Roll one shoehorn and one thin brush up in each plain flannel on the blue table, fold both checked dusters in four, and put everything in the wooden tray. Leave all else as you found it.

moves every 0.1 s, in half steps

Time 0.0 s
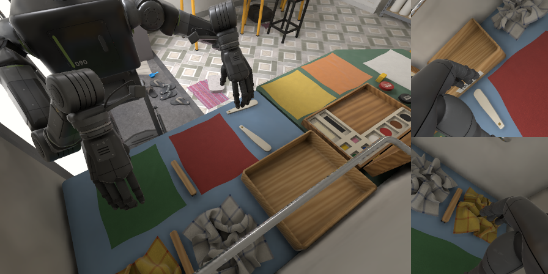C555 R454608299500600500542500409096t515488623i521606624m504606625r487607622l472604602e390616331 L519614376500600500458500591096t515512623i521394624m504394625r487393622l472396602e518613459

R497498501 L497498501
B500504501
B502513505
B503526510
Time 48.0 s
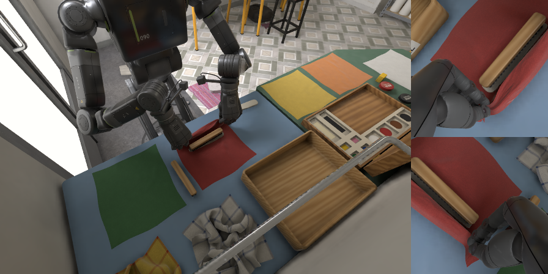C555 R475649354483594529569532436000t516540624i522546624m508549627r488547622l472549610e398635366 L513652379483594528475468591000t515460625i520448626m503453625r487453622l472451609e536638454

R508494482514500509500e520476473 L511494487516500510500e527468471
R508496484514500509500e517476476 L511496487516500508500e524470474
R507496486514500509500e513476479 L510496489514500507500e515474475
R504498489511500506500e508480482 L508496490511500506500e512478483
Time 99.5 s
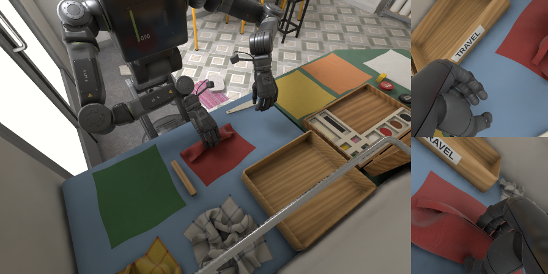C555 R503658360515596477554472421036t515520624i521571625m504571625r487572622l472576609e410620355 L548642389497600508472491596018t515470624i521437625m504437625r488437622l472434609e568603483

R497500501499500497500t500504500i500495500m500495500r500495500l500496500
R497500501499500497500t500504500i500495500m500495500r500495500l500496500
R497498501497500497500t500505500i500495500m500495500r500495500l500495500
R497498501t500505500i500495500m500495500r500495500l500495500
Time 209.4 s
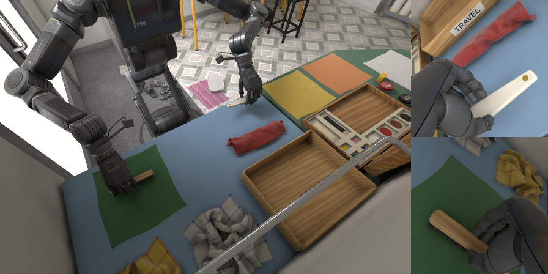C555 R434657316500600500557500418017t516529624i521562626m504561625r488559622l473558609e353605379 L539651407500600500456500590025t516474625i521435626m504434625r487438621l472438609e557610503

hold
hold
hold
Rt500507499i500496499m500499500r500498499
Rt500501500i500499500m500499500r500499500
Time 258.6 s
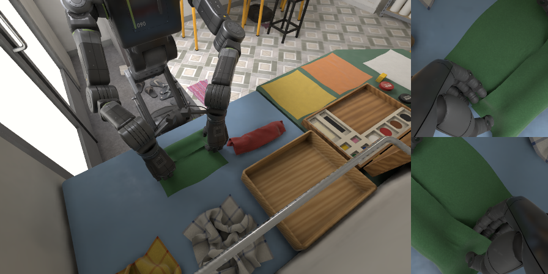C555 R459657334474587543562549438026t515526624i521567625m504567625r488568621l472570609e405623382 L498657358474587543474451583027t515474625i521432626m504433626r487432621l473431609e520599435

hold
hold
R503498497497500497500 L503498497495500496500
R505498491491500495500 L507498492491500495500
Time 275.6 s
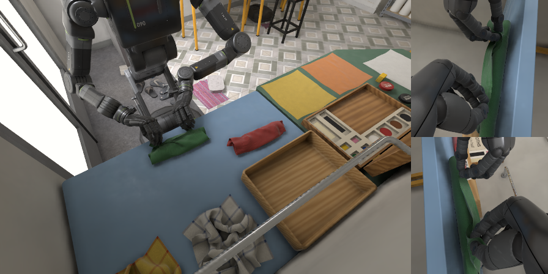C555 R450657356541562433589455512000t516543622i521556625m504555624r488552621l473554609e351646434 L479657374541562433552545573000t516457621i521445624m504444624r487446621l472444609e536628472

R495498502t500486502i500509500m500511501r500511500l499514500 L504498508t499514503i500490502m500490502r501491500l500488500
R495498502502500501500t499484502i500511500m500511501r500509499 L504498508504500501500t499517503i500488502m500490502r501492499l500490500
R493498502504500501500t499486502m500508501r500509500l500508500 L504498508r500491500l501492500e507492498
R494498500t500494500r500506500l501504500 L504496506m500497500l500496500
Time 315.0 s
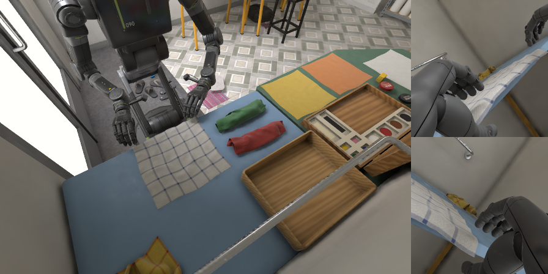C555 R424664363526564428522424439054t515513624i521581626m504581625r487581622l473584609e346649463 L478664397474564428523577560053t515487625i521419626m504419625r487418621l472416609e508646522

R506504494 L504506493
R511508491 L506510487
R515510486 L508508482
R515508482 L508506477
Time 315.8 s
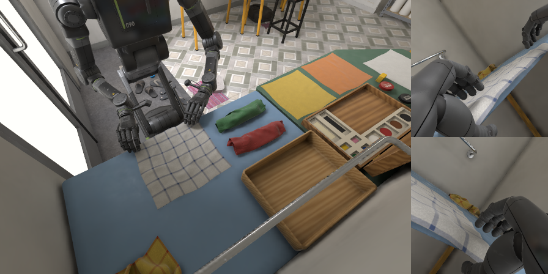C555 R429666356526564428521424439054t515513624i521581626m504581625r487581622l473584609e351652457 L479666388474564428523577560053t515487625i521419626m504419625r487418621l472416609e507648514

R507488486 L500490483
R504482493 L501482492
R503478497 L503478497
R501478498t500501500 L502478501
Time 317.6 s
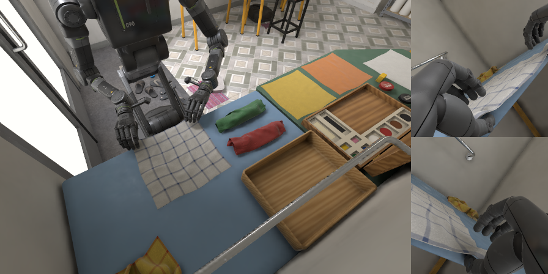C555 R429661356526565428522424439037t515522624i521572625m504575625r487571622l473573609e351652456 L480661389474564428522577560029t518473624i521431625m504428625r487431622l472428609e514644512

Rt500505499i500498500m500498500r500498500l500497500 L503500499t498492499i500503500m500503500r500503500l500503500
Rt500505500i500498500m500497500r500498500 Lt498493499i500503500m500504500r500503500l500504500
Ri500498500r500498500 Li500503500r500503500
Ri500498500m500498500r500498500l500498500 Lt497504501i500498501m500501501r501500500l501500500
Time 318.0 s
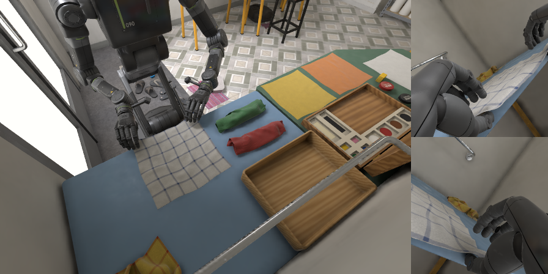C555 R429661356526565428522424439033t515523624i521570625m504572625r487569622l473571609e351652456 L480661389473564428522576560023t518471624i521434625m504432625r487434621l472432609e513644513

Rt500506499i500497500m500498500r500497500l499497500 Lt496506501r500497500l501497500
R501500498m500497500 Lt497499501i500503501m500503501r500504500l500504500
Rt501506499i500498500r500498500l500498500 L503500497i500506500m500505500l500505500
R500500500t501506499i500498500m500498500r500498500l500498500 L504500499t498494500i500507500m500506500r500505500
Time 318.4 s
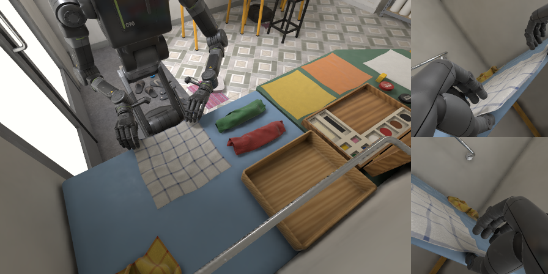C555 R429661357526565428522424439029t515525624i521567625m504569625r487566622l472568609e351652456 L480661389474564428522577560024t517474625i521435626m504434626r487436622l472434609e514644513

R500500500t501506499m500498500r500498500l500498500 L504500499t498496499i500503499m500501499r500504500l500504500
R500500500i500498500 L504500501t498491498i500504499m500502499r500505500l500505500
R500500500t500505499r500498500l500498500 Lt498487496i500506498m500503499r500505500l500505500
R499500502t500505499m500499500 L502500501t498486496i500506498
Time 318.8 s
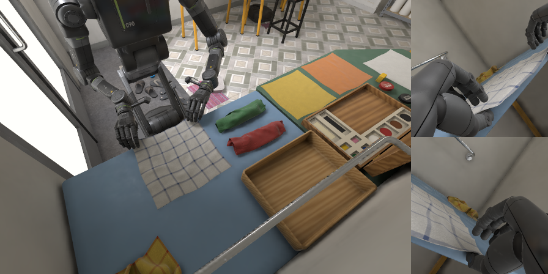C555 R429661357526564428522424439023t515528623i521565625m504567625r488563622l472566609e350651457 L480662390474564428523577560012t518467624i521442624m504438624r487442622l472440609e513645514

Ri500499500m500499500l500498500
Rt500504500i500499500m500498500r500499500
Ri500498500r500499500 Lt496505502i500494502m500499501r500495500l500495500
Rr500499500l500499500 Lt495507502
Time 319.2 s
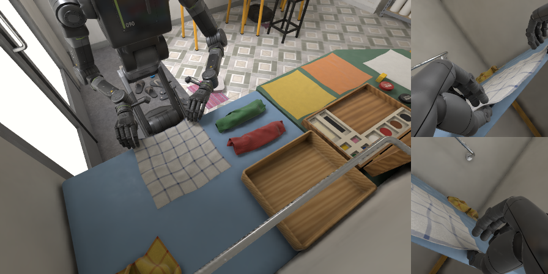C555 R429661357526564428522424439019t515531623i521564625m504565625r488562622l472564609e350651457 L480661390474564428523577560008t519464623i521442624m504439625r487441622l472439609e513645514

Rt501504500i500498500m500498500r500498500l500498500 Lt494508502
Rt501504499i500498500m500498500r500498500l500498500 Lt496500501i500502501m500503500r500505500l500505500
Rm500498500r500498500l500498500 L503500497t497495500i500504500m500505500r500505500l500505500
R503500499t501504499i500498500m500498500r500498500l500498500 L504500499t498493500i500505500m500505500r500505500l500505500
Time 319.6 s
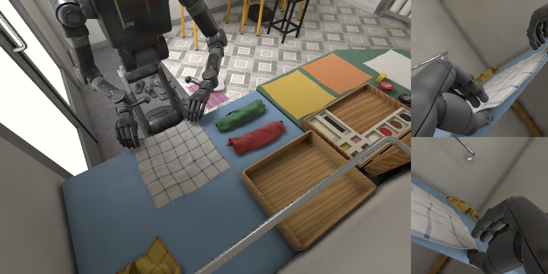C555 R429661358526565428522424439016t515532623i521562625m504564625r488560622l472562609e350651457 L481661390474564428522577560012t517468625i521441626m504441625r487442622l472440609e513645514

Rt500504499r500498500 Lt498492499i500506500m500505500r500505500l500506500
R500500500 L503500499t497492499i500505500m500505500r500505500
R500500500t501505500i500499500m500499500r500499500l500499500 L503500499t497491499i500506500m500505500r500505500l501506500
R500500500i500499500m500499500r500499500l500499500 L503500499t497491499i500506499m500505500r500506500l501506500
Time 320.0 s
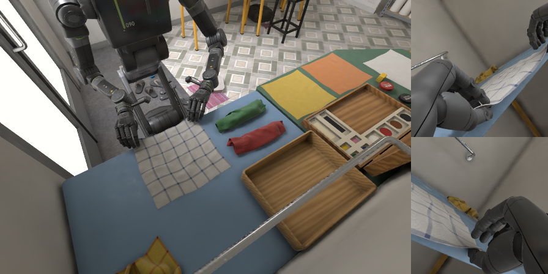C555 R429662358526564428522424439013t515534623i521560625m504562625r488558622l473561609e350651458 L481662391473564428522576560002t518464626i521447626m504447625r487448622l472446609e513645515

Rt501504500i500499500m500499500r500499500l500499500 Lt497490499i500506499m500505500r500505500
Rt501504499i500498500m500498500r500498500l500498500 L503498497t497490498m500505499
Rt501504499i500497500m500498500r500498500l500498500 Lt498491497m500501499
Rt501505498i500497499m500497499r500498500l500498500 Lt498485496i499509497m500503499
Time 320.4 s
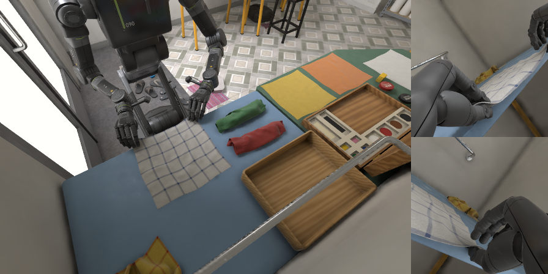C555 R428662358526564428522424439008t515536623i521558625m504560625r488556622l473558609e350651458 L481662391473564428522577560000t518463627i522449626m504452625r487453622l473451609e512645515

Rt501506498i500497499r500498500l500498500 L501500496500500500500t498480494i499511496m500504499
Rt501505499m500498500 Lt498479494m500504499
R502494494t501503499i500500501 L501494492503500499500
R503484492504498501500t501503500i500500501m500500501 L503484491504498499500t498479493m501504498
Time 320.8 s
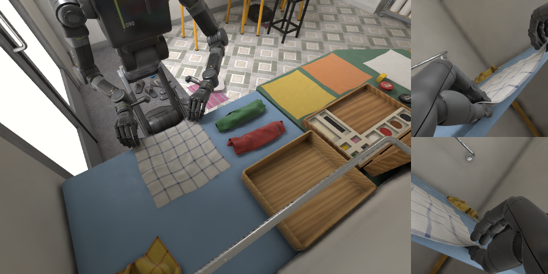C555 R428661358526565428522424439006t515536623i521556625m504558625r488555622l473557609e350651458 L481661390474565429523576561000t518462627i523449626m504454625r487453622l473451609e514644514

R503478491506496502500t501504499m500499500r500499500l500499500 L498470487503498499500
R506476489506496502500i500499499 L504470489503496499500
R505478491506496502500t500504499i500498499m500498500r500498500l500498500 L507478492505496498500
R503476492506496502500t500504499i500498499 L510480497507494498500t498483495i497509497m500502500
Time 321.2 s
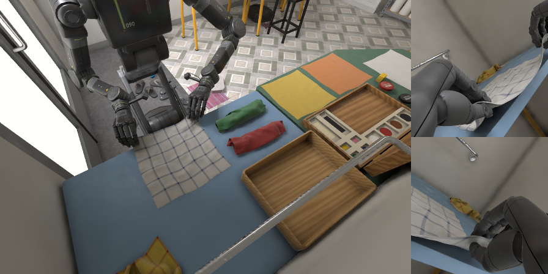C555 R430656356527568432525427437001t516540622i521555624m504557625r488553622l473555609e347651451 L482656388476568430522574564000t518461626i523449626m505454625r487453622l473451609e533628506

R502472494508494503500t500505499i500497499 L506474496508496496500
R503472492508494503500t500506498i500496499m500498499 L504472495508496496500t498484495m500501499
R503476492505496504500l500499500 L502476494507496498500t499486496i499508497m500500499
R504484495504498501500r500499500 L502484494506496500500
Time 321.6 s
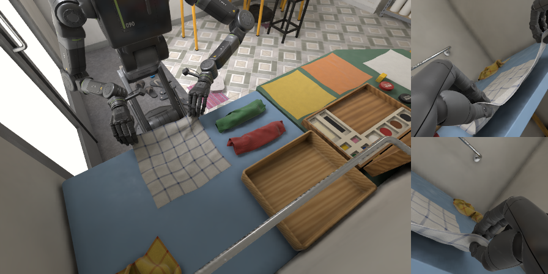C555 R430652355527571435528430434000t516541622i521556625m504556625r488553622l473555609e343649443 L483652388480571433521570568000t517461627i521448626m504454625r487453622l473451609e541617499

R503490499502498501500
R500496500
hold
hold
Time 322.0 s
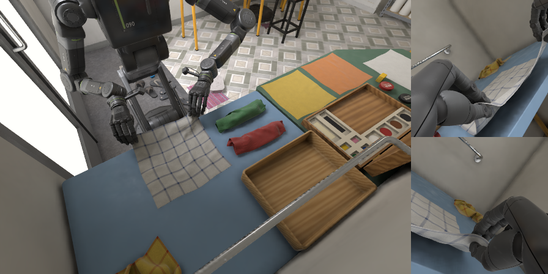C555 R430651355528572436529430434000t516541622i521555625m504556625r488552622l473554609e343649441 L483651388480572433520569569000t517461627i521449626m504454625r487453622l473451609e542615498

R505486491500498500500 L504486495501498498500
R510470482502494501500 L508472490501496498500
R515454475502490501500 L510458482503494499500
R517448470504490501500e490478418 L513452479503492499500e519452470
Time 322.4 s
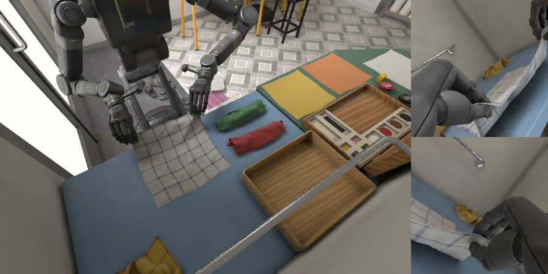C555 R433644352531573438532431435000t516541622i521555625m504556625r488552622l473554609e342648434 L485645385483573434518569570000t517461627i521449626m504454625r487453622l473451609e544611495

R519444469504488501500 L513446479503492499500
R522442467504488501500 L513446481503492499500
R521442469502488501500 L510446482504492501500
R521442469502488501500 L510446482502492501500
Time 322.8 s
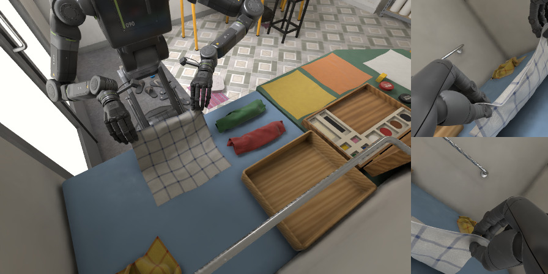C555 R437634346534574442537433436000t516541622i521555625m504556625r488552622l473554609e342642416 L487635382486574434515567573000t517461627i521449626m504454625r487453622l473451609e548601490

R522444467501488503500 L510444484503492499500
R522444465501486503500 L508444484503492499500e508452475
R521446465502486501500 L508444484503494499500e508450477
R522446467502488501500 L507444486503494499500e505454480
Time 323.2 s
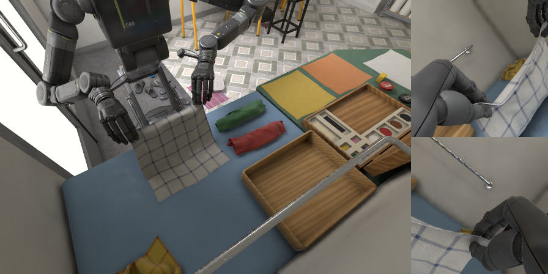C555 R442622338539576447545435439000t516541622i521555625m504556625r488552622l473554609e343635402 L490623378491575435511566575000t517461627i521449626m504454625r487453622l473451609e549592485

R522444467502488501500 L506442487502494501500e504456482
R522444467502488501500 L505442487502494501500
R521450469500488500500 L504446489502494501500
R520454471500490500500 L503452491501494498500
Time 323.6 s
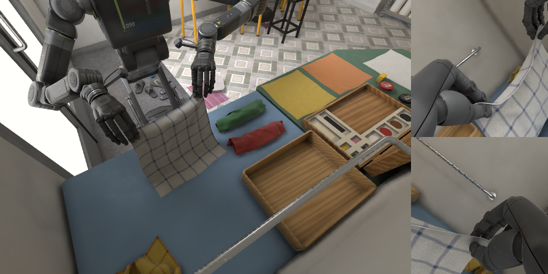C555 R447611331542576451550435443000t516541622i521555625m504556625r488552622l473554609e347627390 L491612375493576436507564576000t517461627i521449626m504454625r487453622l473451609e550583482

R516464478500492500500 L502462494501496498500
R511474487500494500500 L501472496
R504486495500496500500 L500482500500498500500
hold
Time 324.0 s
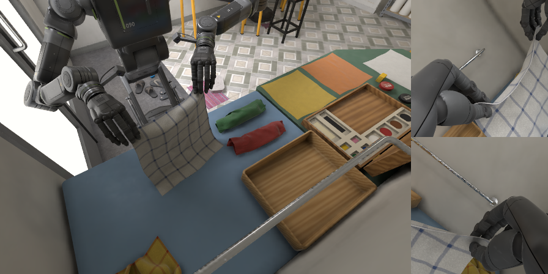C555 R449607328544577453553436444000t516541622i521555625m504556625r488552622l473554609e349623386 L491607374495577436506564577000t517461627i521449626m504454625r487453622l473451609e550579480

R499496502
hold
hold
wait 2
R501496504 L501498504
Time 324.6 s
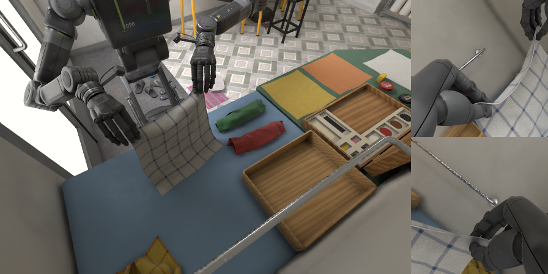C555 R449607328544577453553436444000t516541622i521555625m504556625r488552622l473554609e349623386 L491607374495577436506564576000t517461627i521449626m504454625r487453622l473451609e550579480

hold
R501498504 L499498504
R499498504
hold
hold
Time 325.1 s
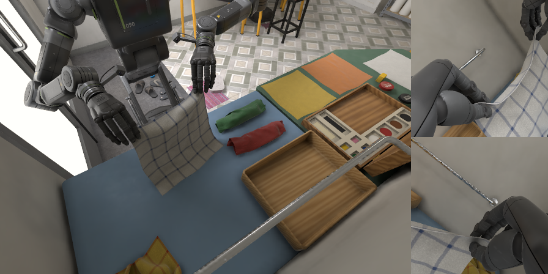C555 R449607329544577453553436444000t516541622i521555625m504556625r488552622l473554609e349623386 L491607374495577436506564576000t517461627i521449626m504454625r487453622l473451609e550579480

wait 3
R502496501 L499494504
R508484496500498500500 L498480506500498500500
R516470491 L495464509500494500500e499474496
R522456484500494500500 L490450511500490500500e499466491
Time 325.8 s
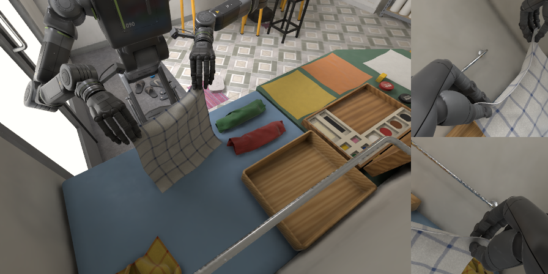C555 R452603327545577454553436445000t516541622i521555625m504556625r488552622l473554609e351621384 L491603375497577436504564577000t517461627i521449626m504454625r487453622l473451609e550577480

R528450480500492500500 L485444514500488500500e493464483
R530452481500490500500 L480448514500486500500e493468478
R534456482500488500500 L480454516500486500500e489470475
R533462484500484500500 L478466516500488500500e488480473
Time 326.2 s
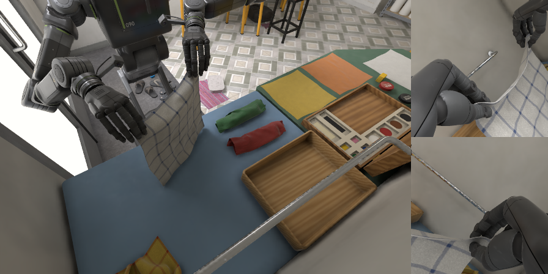C555 R459594323548577458558436449000t516541622i521555625m504556625r488552622l473554609e357615378 L487593378503577436497564577000t517461627i521449626m504454625r487453622l473451609e549570476

R533468484499484497500 L474474514500488500500e486482468
R532476486499482497500 L464484513500486500500e478488452
R534484486500480500500 L456486510498486499500e473488444
R536488487500476500500 L447492507500486500500e462488432
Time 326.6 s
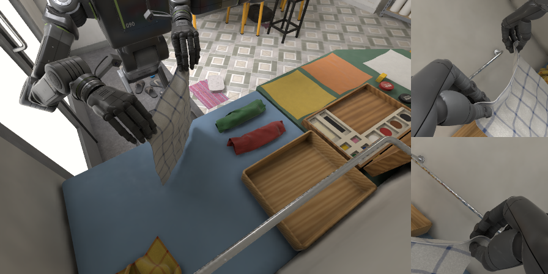C555 R466590320554577465564436458000t516541622i521555625m504556625r488552622l473554609e362609373 L480590380509576436489564576000t517461627i521449626m504454625r487453622l473451609e545567467

R538488488500474500500 L441490505500486500500e450486424
R535492491500472500500 L441494501500486500500e448488425
R534492493500470500500 L444496498500488500500
R535494497498470499500 L447496494500488500500
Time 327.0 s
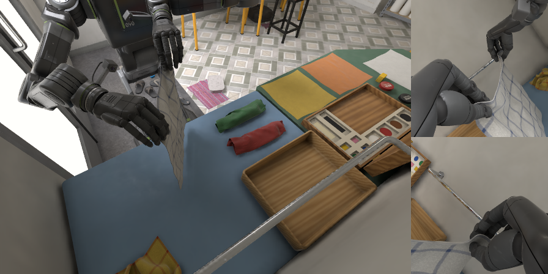C555 R474589318559577477572436472000t516541622i521555625m504556625r488552622l473554609e368604370 L468589379515577438482564575000t517461627i521449626m504454625r487453622l473451609e534565452

R533496503500472500500 L449498493500486500500
R530498506501474503500 L451500489500488500500
R530498506500474506500 L451502488500488500500e437496449
R527500507499476508500 L456502485498490499500
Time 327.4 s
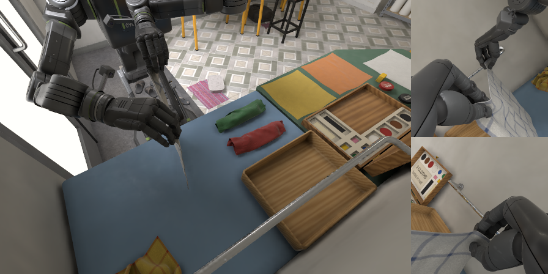C555 R480589319561579489578438486000t516541622i521555625m504556625r488552622l473554609e377601369 L458590376520577439475564573000t517461627i521448626m504454625r487453622l473451609e521565439

R525500508501478509500 L460502486498490499500
R518498508502484507500 L470500490500492500500
R514500509500488506500 L477500492
L489500496500498500500
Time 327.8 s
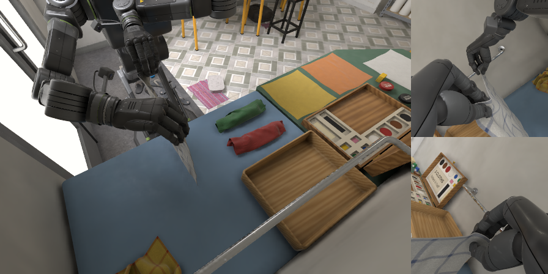C555 R483590320558582496581442494000t516541623i521555625m504556625r488552622l473554609e384597368 L452590373523577440472564572000t517461627i522448626m504454624r487453622l473451609e512565433

hold
R501498503500500500500 L501498504
hold
hold
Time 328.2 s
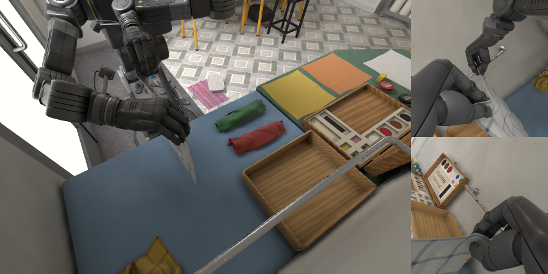C555 R484590320557582497582443495000t516541623i521555625m504556625r488552622l473554609e384597368 L452590373524577440472564571000t517461627i522448626m504454624r487453622l473451609e511565433

hold
hold
L503496503
hold
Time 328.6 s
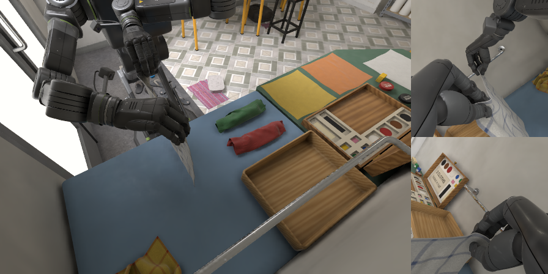C555 R484590320557582496582442495000t516541623i521555625m504556625r488552622l473554609e384597368 L452590373523577440472564571000t517461627i522448626m504454624r487453622l473451609e511565433

hold
hold
hold
hold
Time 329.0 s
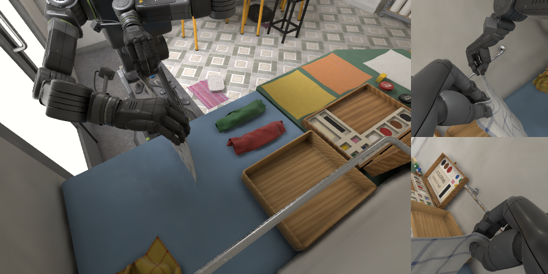C555 R484590320557582496582442495000t516541623i521555625m504556625r488552622l473554609e384597368 L452590373523577440472564571000t517461627i522448626m504454624r487453622l473451609e512565433

hold
hold
hold
hold
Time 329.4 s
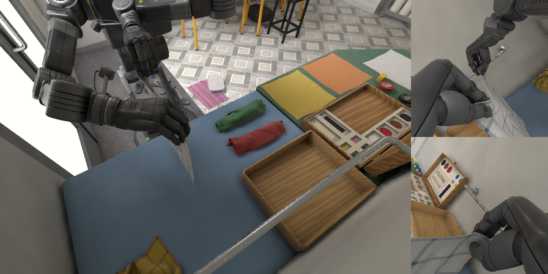C555 R484590320557582496582442495000t516541623i521555625m504556625r488552622l473554609e384597368 L452590373523577440472564571000t517461627i522448626m504454624r487453622l473451609e512565433

hold
hold
hold
hold
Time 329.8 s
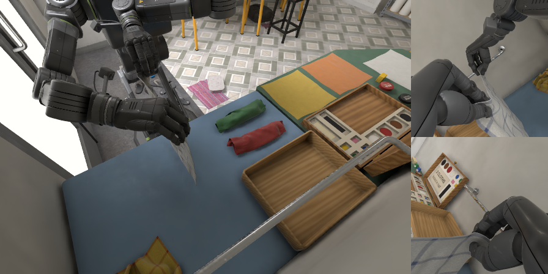C555 R484590320557582496582442495000t516541623i521555625m504556625r488552622l473554609e384597368 L452590373523577440472564571000t517461627i522448626m504454624r487453622l473451609e512565433

hold
R503504510 L503506510
R509512516 L509514516
R516520520 L516520520
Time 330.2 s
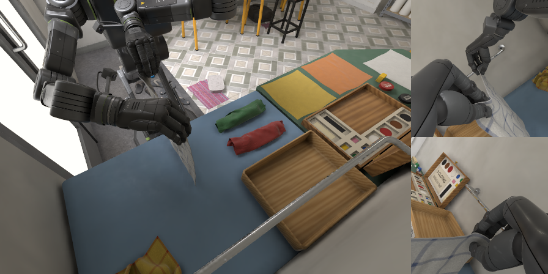C555 R485592322557582496582442495000t516541623i521555625m504556625r488552622l473554609e384598368 L453592375523577440472564571000t517461627i522448626m504454624r487453622l473451609e512566433

R524524523 L522524522e521508512
R528524522499500502500 L528524524
R528522522 L530522523
R530524523501500503500 L531524521
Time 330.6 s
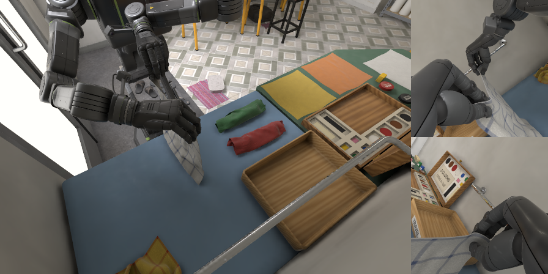C555 R490598326557582496582443495000t516541623i521555625m504556625r488552622l473554609e386601369 L459598379523577440472564571000t517461627i522448626m504454624r487453622l473451609e517569436

R531524521501500503500 L529524520
R530524519 L527524520
R528524518499500502500 L527526520e526508517
R528526518e512506502 L528528518502500501500
